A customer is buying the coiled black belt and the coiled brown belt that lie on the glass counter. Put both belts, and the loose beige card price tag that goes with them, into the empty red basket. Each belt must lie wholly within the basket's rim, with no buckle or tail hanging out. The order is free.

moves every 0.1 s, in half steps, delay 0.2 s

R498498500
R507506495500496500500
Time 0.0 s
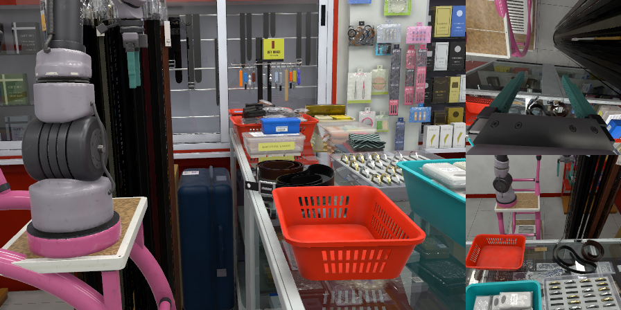C512 R433519593500600500495500600080e423433499

R520516490500490500500
R540530483500482500500
R557542478500474500500
R572554473500468500500
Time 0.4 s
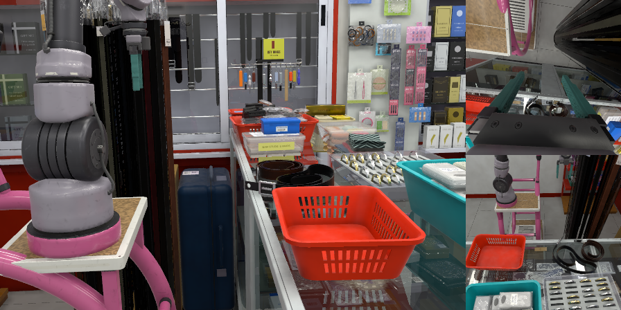C512 R437522591500600500487500599080e424433499

R577558472500466500500
R579560470500464500500
R581560469500464498500
R579560468500464498500
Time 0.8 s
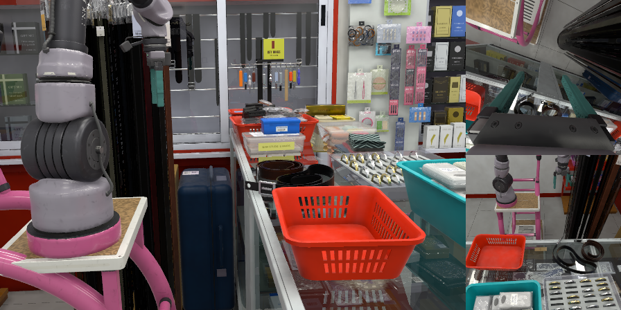C512 R451533586500600500466500594080e426433499

R579560468500464500500
R579562468500464500500
R581560469500462498500
R579560468500462498500
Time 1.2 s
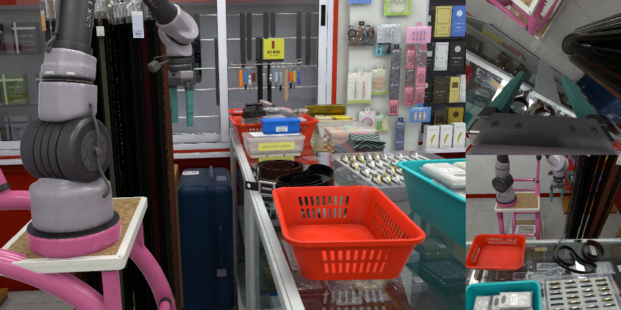C512 R471548578500600500440500580080e433435504

R581560469500464500500
R581562471500464500500
R581560471500464498500
R579560468500464498500
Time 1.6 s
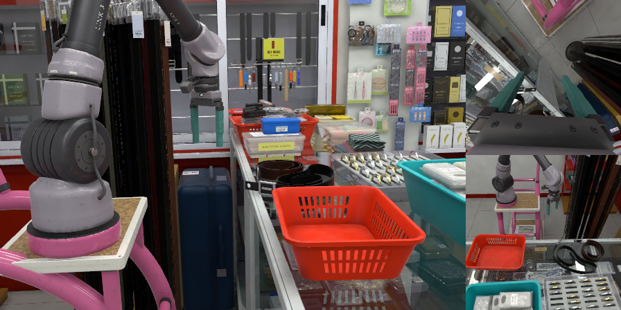C512 R486560572499600500423500563080e440437509

R579560468500464500500e558528527
R579558470500462500500
R577554472500462498487
R579550468500464498500
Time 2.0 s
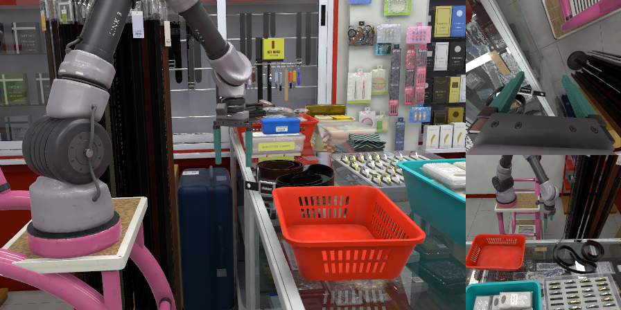C512 R504574566499600500408499540080e452443515

R582548467500466500470
R586544468500468500500
R581540471500466498464
R566536474500470498500
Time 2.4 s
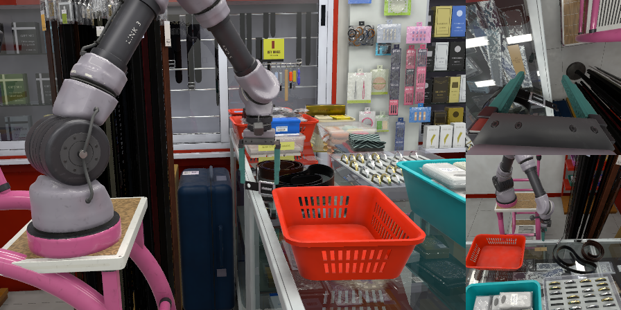C512 R521585559499600500401499515075e467450517

R547534480500480498500
R529534489500490498500
R513534494500496500500
R505522497
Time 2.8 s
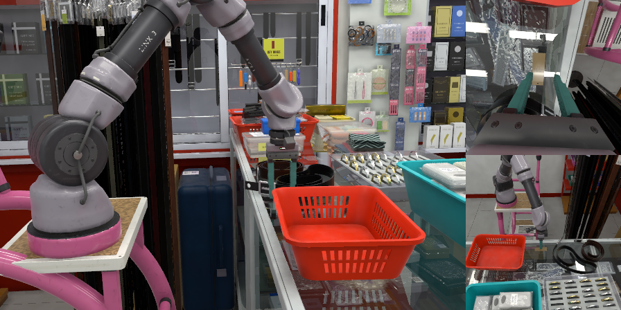C512 R534593554500600500400500496044e480457516

R500510498
hold
hold
hold
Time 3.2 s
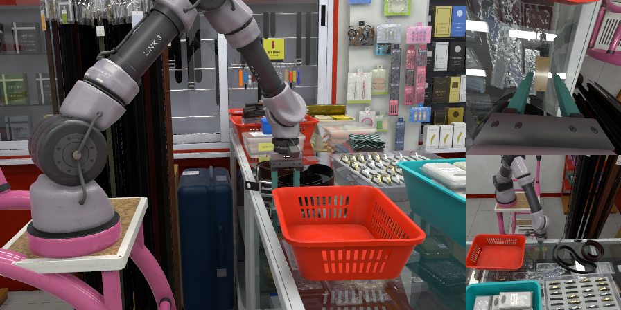C512 R536598553500600500400500495044e484460516

hold
R498496500
R496494501
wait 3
R504502501
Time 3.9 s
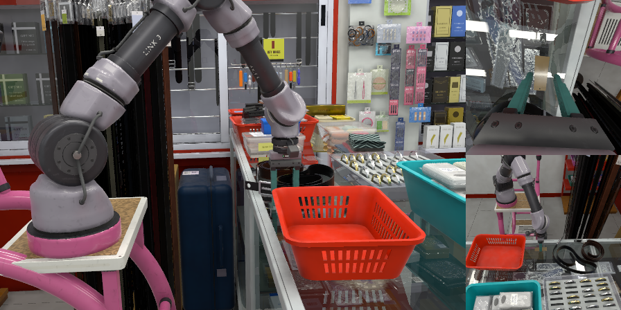C512 R535597554500600500400500495044e484460516

R506506501500500500490
R504506501502500502500
R500506500501500506500
R498508500499500506500
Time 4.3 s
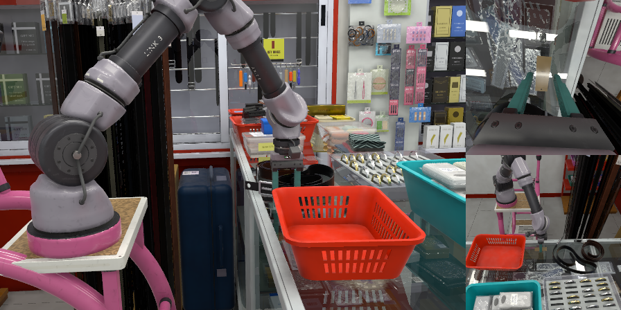C512 R537598554500600500400500495044e485461517

R498508500499500504500
R490504500
R482504499
R470504498
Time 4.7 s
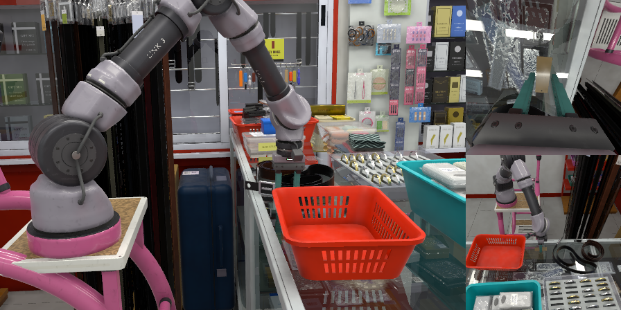C512 R537600554496600500400496495035e487463516

R462504497
R458504496
R458504498
R458504498
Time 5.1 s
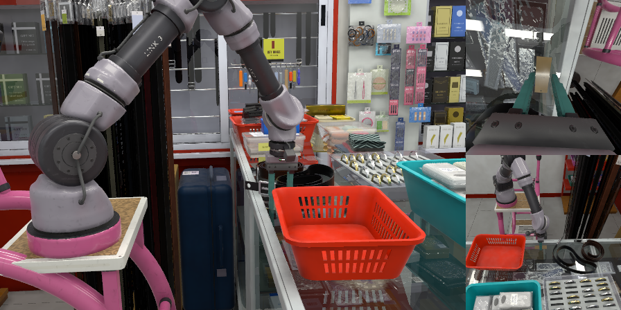C512 R531600554497600500400497495034e485461516

R460504496
R464504497
R474504499
R484504499500500498500
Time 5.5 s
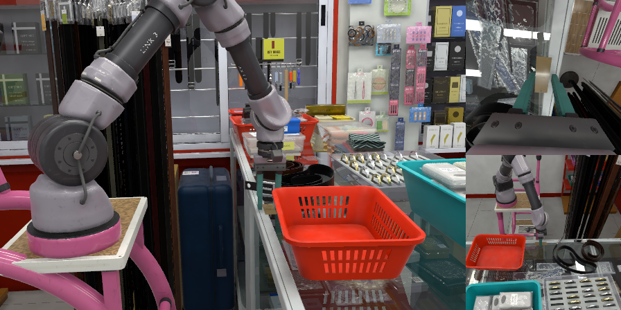C512 R523600553497600500400497495034e480458516

R490504500501500494500
R494504499499510496500
R496504499498522500500
R496504499500538500500
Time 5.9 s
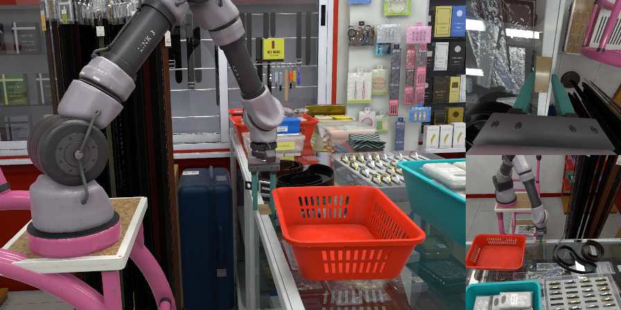C512 R521600553500600500400500498034e478456518

R498504500500552500500e485504524
R498504500500568500500
R498504500500580500500
R496504499500588500500
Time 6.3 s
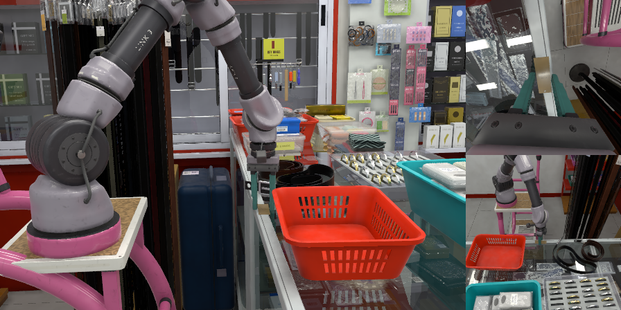C512 R521600553500600500406500534034e475457522

R496504499500592502500
R496504499500594500500
R498504498500592500500
R496504499500588500500
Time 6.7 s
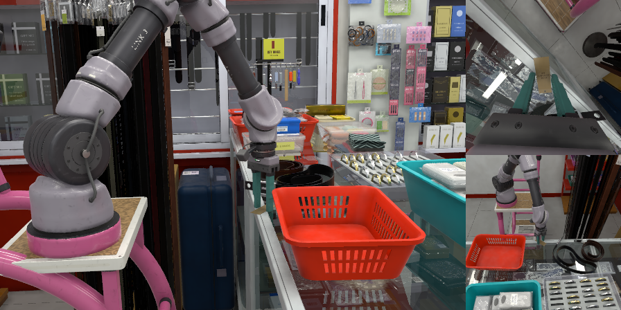C512 R521600553500600500446500584034e470457528

R498504500500582500500
R496504499500570500500e479512533
R498502500500554500510
R498498500500522500500
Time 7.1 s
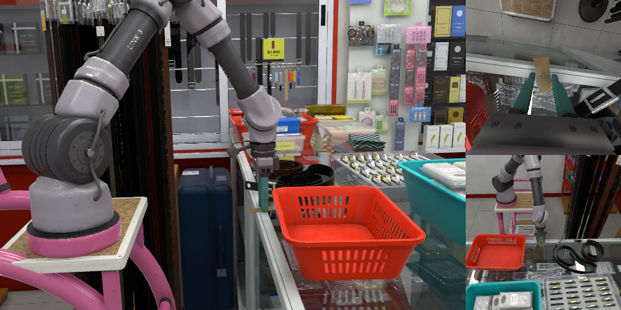C512 R521600553500600500502500600034e465459534

R496494499500494500500
R486492499500480500500
R472492499500478500500
R460494496500482500500
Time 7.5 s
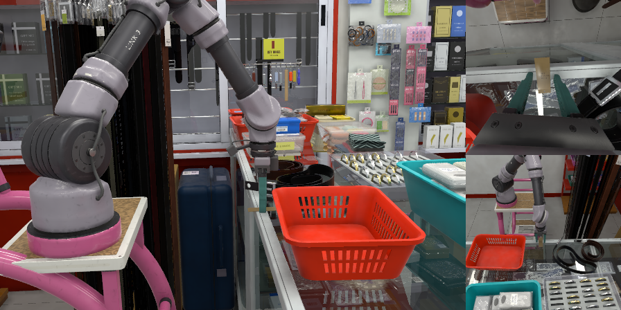C512 R521599553500600500507500600044e464459535

R456496496500488500500
R470498498500494500500
hold
hold
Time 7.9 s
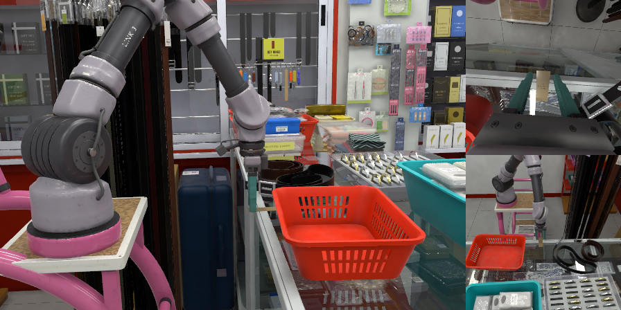C512 R513599553500600500495500600044e461455532

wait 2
R498508498500498500500
R498516498500496500484
hold
R498502500
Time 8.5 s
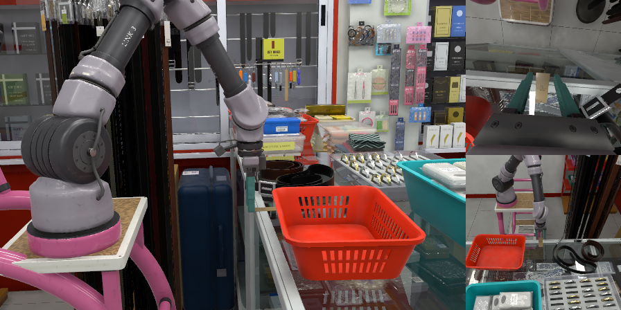C512 R512600553500600500495500600044e462456533

hold
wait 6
R498496500
R498482500
R500464498
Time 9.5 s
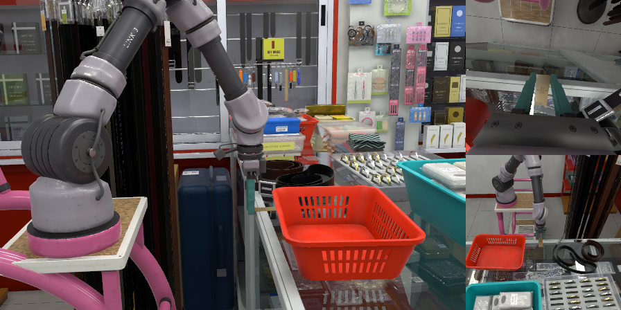C512 R512601553500600500494500600030e462456533

R514452489
R529450477
R532460474
R524474480
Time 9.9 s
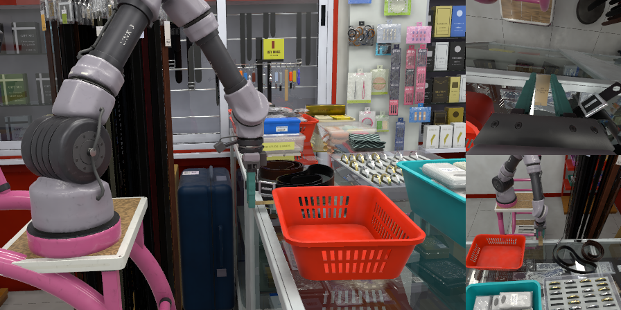C512 R515594551500600500494500600030e460452528

R512486488
R503494496
hold
hold
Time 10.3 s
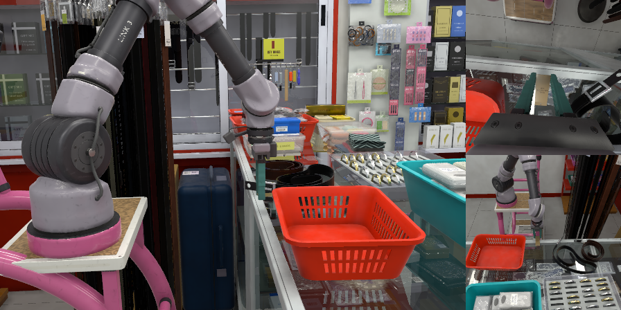C512 R519589547500600500494500600030e460451526

R501482494
R504464489
R508442479500500502500
R514428470499500504500
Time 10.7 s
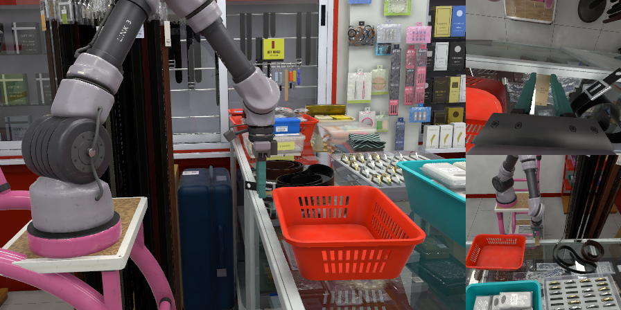C512 R520586546500600500494500600030e459449524

R525424456499500504500
R532430441499500504500
R541450426499500504500
R545470417499500504500e521498474
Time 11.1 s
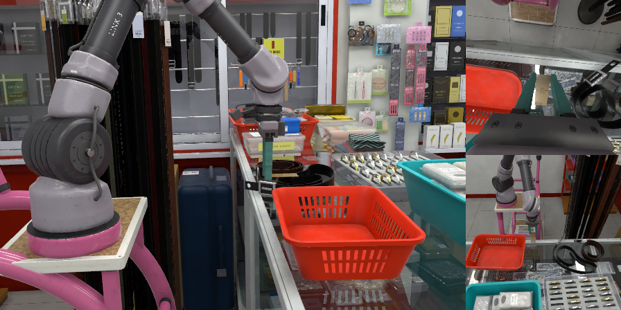C512 R525571537497600500494500600030e456444515

R548492411499500504500e534508484
R547510415499500504500
R544532421499500504500
R538552430499500504500
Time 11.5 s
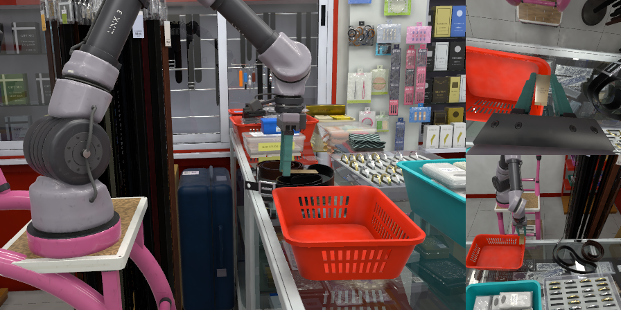C512 R534568521495600500494500600030e460444511

R531572445499500504500
R522582459499500504500
R514576472
R508562479500500502500
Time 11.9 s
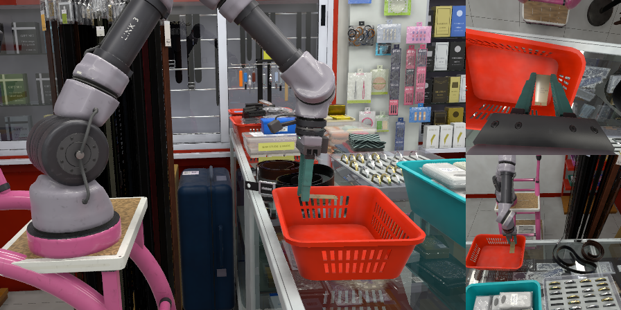C512 R542583507490600499494500600030e477453510

R504546489
R503536493
R501528496
R498524498500500498514
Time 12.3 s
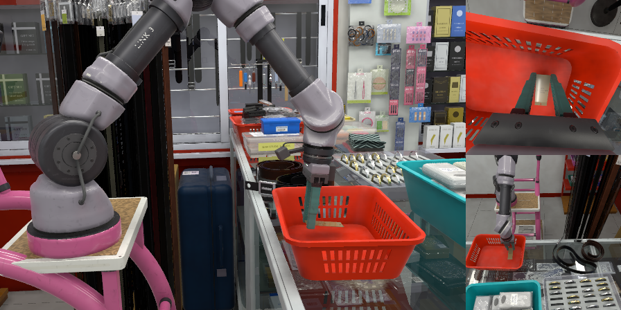C512 R544595503489599499494500600030e486459510

R498512500
R498504500
hold
hold
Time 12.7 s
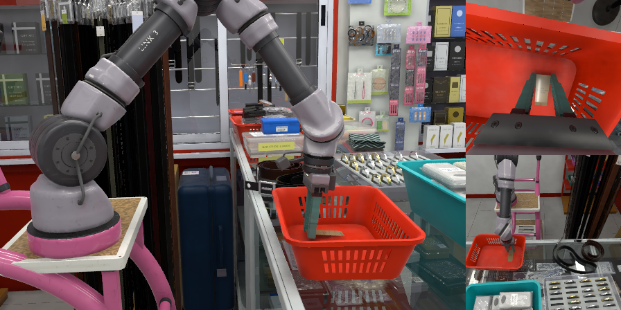C512 R544598503490599499494500600030e488460510

hold
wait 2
R498478502
R498458502500498500500
R498432500500490500500
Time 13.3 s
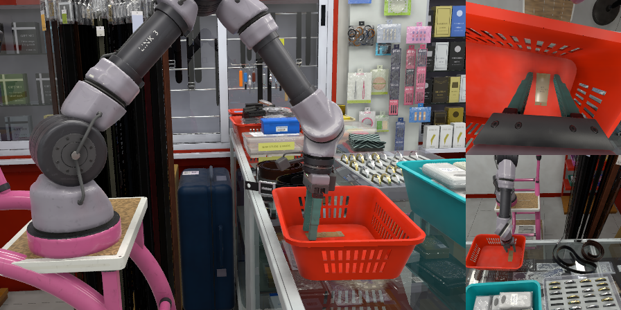C512 R544597503490599499494500600044e487460510

R498414500500480500500e454460487
R498400508502474498500e444456483
R496402522502468498500
R491424545502466498500
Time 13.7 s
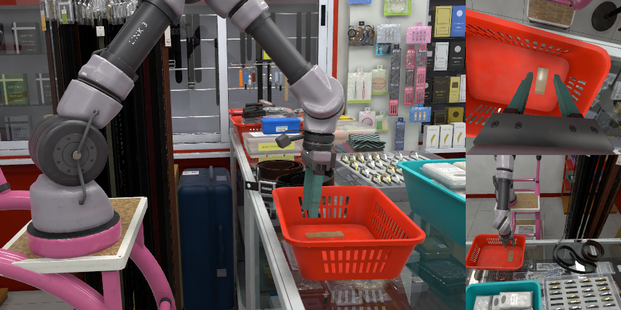C512 R544583503490600499484500599044e480454508

R486454573500464498500
R482480592500466498500
R480498602502468498503
R480508604502470500500
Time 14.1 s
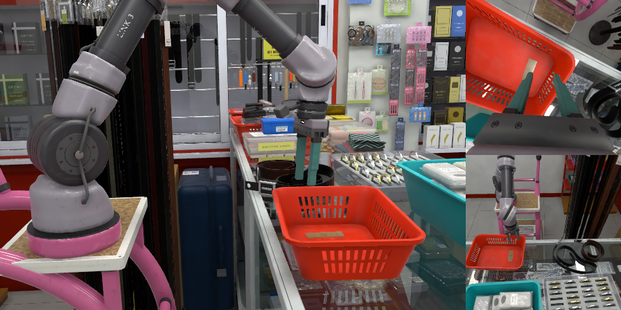C512 R542569517493600498456499590044e469447508

R482510606502470498500
R482512606502472498500
R480512604502472498500
R480512604502470498500e497520546
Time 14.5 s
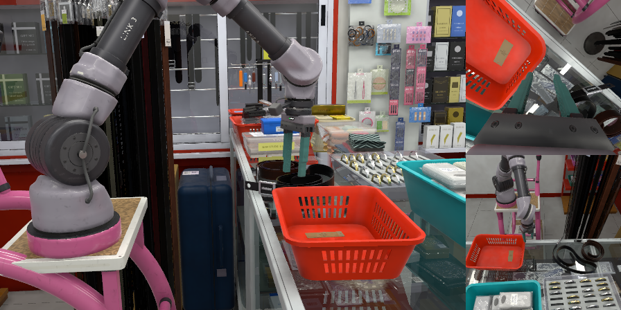C512 R538572540494600497438498578047e469450515

R480510604502470498500
R480510604502472498500
R482512604502472498500
R482512604502472498500
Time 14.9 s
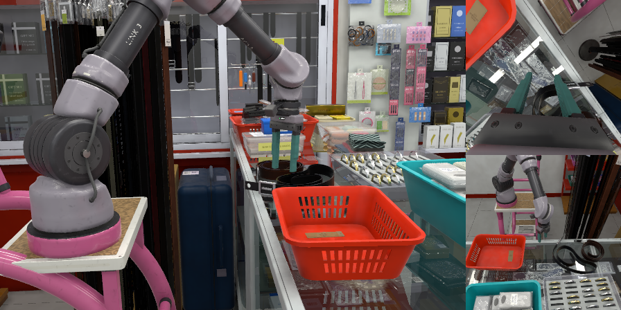C512 R534574563495600497422498563047e469454525

R480510604502470498500
R480510604502470498500
R480510604502472498503
R482512604503472496500
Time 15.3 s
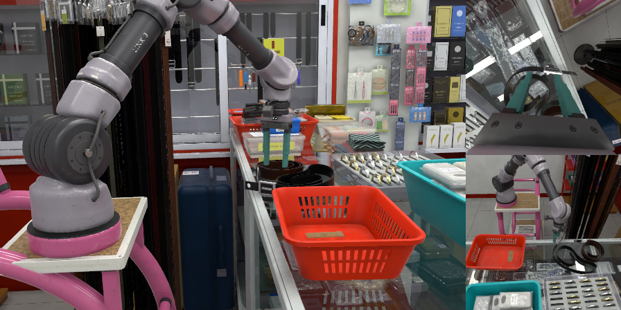C512 R531577582496600497412498547047e470459532

R482512604503470496500
R482510602502470498500e500550553
R480510604502472498500
R480510602502472498500
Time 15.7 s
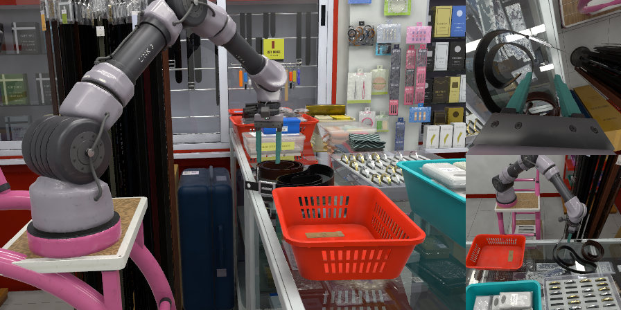C512 R527580608498600498403499524050e471471545

R481512600502472498500
R485512591502472498500
R485514579504474499500
R490516553502484498500
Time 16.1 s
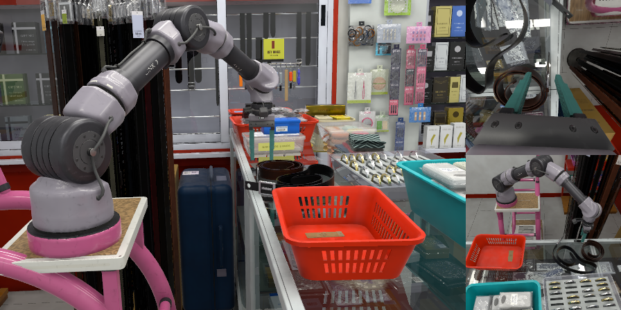C512 R524583627499600498400499506050e471481554

R492518531
R495510515
R497502504502500500500
R498496498
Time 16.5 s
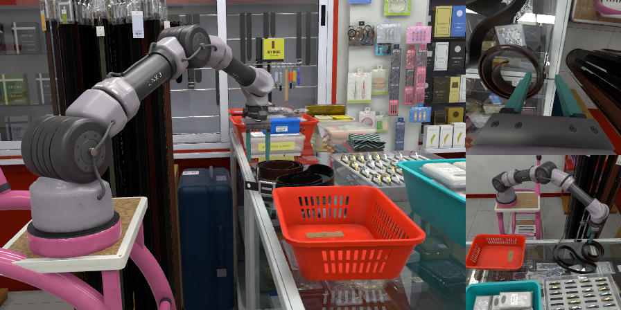C512 R523587638500600499400500496050e472493561

hold
hold
hold
hold
R501496496
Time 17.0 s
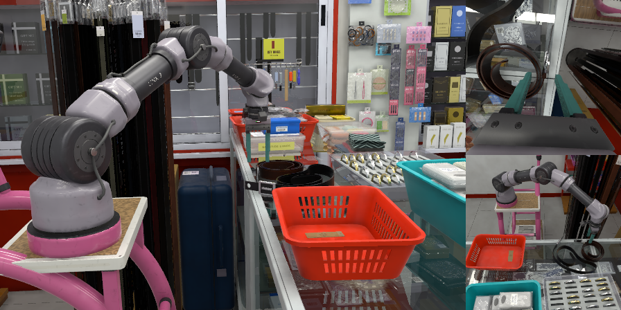C512 R523587638500600500400500496050e472493561

hold
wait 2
R500510502
R503526505
R504538503
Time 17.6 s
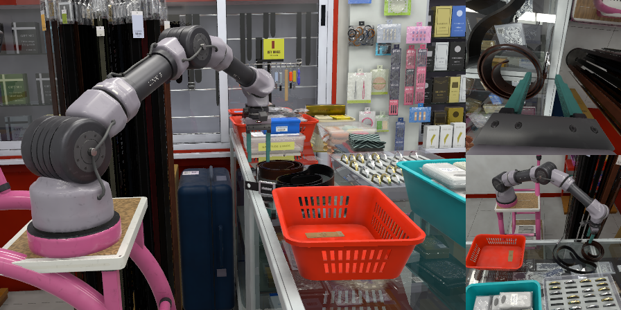C512 R523587637500600500400500496050e472493561

R500542498
R498536498
R498528498
R498516498
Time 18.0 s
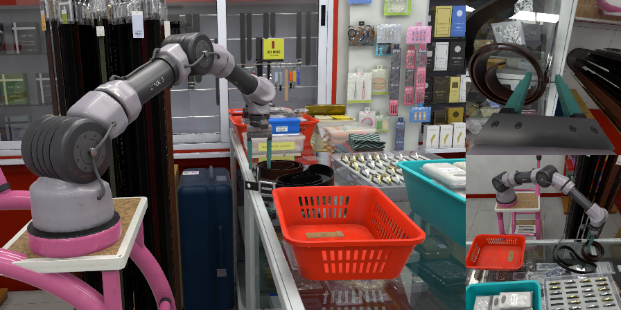C512 R524595638500600500400500496050e474498562

hold
hold
R498496500500500500460
hold
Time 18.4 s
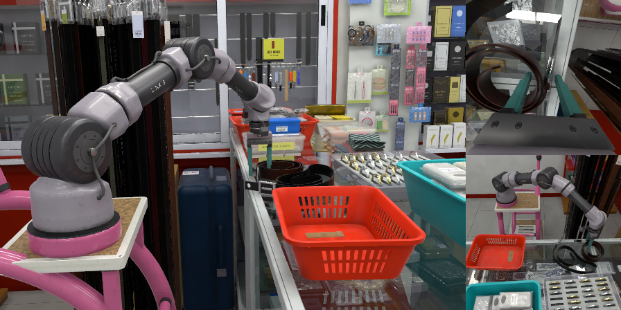C512 R524599638500600500400500496050e474499563

R498496498
hold
hold
hold
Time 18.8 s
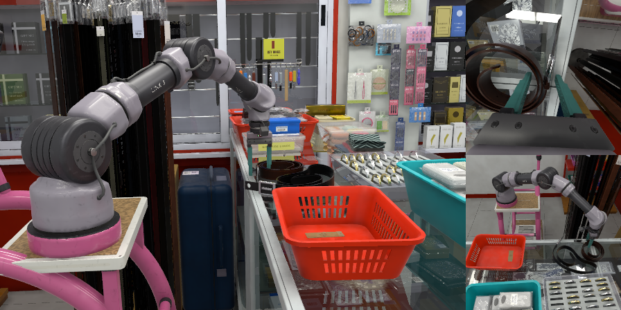C512 R524599638500600500400500496032e474499563

R498494498
R498482498
R498464498500500500493
R501440496
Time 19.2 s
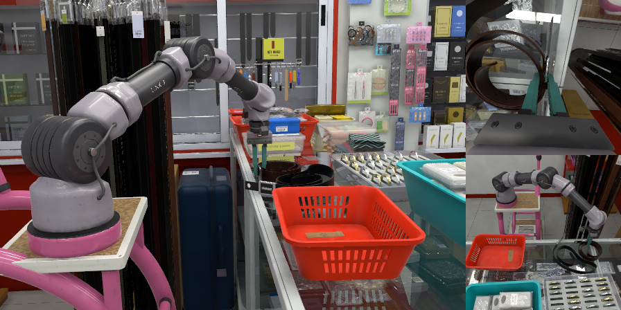C512 R524598638500600500400500496016e474499562

R500424490
R502420480500500498500
R503428472
R505446473
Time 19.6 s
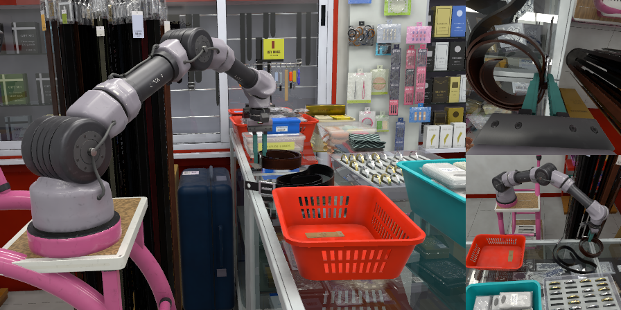C512 R524584636500600500400500496016e473491559

R504464478
R500480490
R499490496
hold
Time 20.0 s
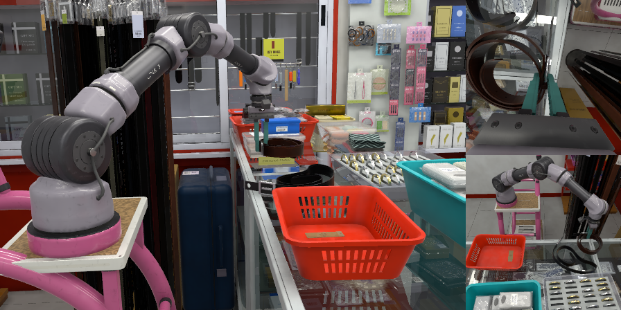C512 R525576632500600500400500496016e472485556

hold
R501490484500506500500
R507482465500514500500
R513472441500522498500e489454471
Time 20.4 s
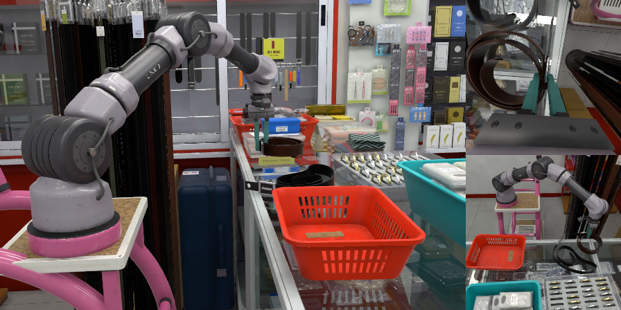C512 R525576631500600499400500497016e472484555

R516470426500528498500
R521468414500534498500
R524472407500536500500
R523476403500536500500
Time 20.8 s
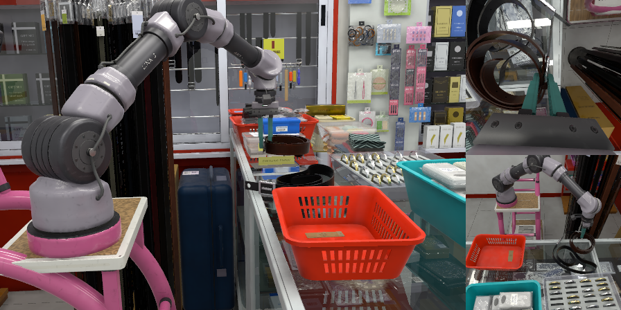C512 R529571617500600500402500517016e470473547

R523482403498536500500
R523488401498538500500
R525492401500538500500
R523494401500536500500
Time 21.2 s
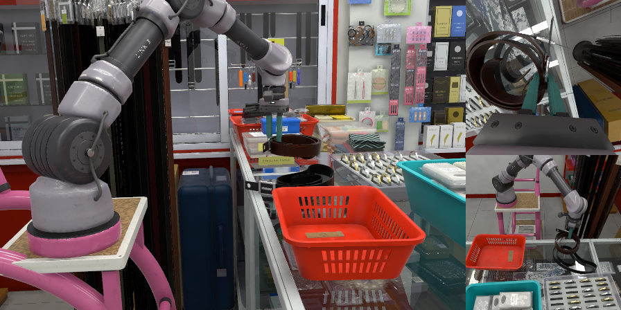C512 R534567596500600500410500544016e469463537

R523496401498536500500e494474468
R525496401498536498500e494476470
R525496403500536498500e498478467
R525496401500536500500e503482466
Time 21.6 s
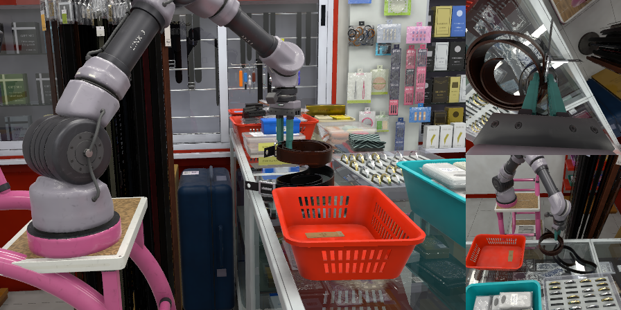C512 R540567575500600500425500566016e468456528

R523496401498538500500
R523496401498538500500
R523496401498536500500
R525496401500536500500
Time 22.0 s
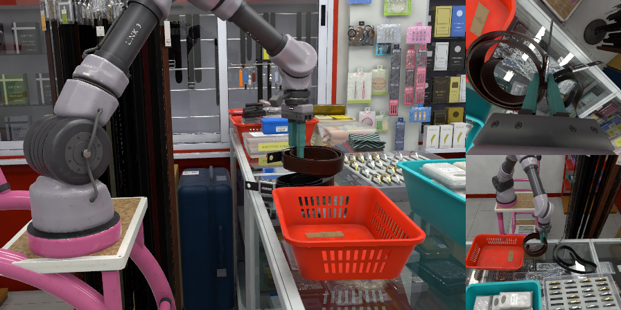C512 R545567553500600500446500584016e469452521

R525496403500536500500
R523500403498536500500
R522506405498538500500
R522516408498538500500e521506488
